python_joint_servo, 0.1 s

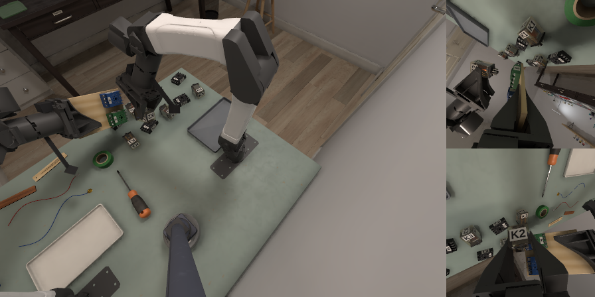R joints 15 -9 110 56 67 13, 310 -156 151, 24 47 -85, -17 88 44, 34. L joints 33 10 104 14 52 -7, 386 -30 150, 18 -85 -49, 89 35 -29, 6. Camera -116 -47 626, 32 -34 -88, -73 -68 0
right.servo_j([0.256, -0.153, 1.918, 0.985, 1.168, 0.219])
right.gripper.move(0.034)
left.servo_j([0.571, 0.182, 1.823, 0.239, 0.904, -0.124])
left.gripper.move(0.006)

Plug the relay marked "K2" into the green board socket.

right.servo_j([0.304, -0.126, 1.904, 0.976, 1.139, 0.271])
right.gripper.move(0.024)
left.gripper.move(0.000)
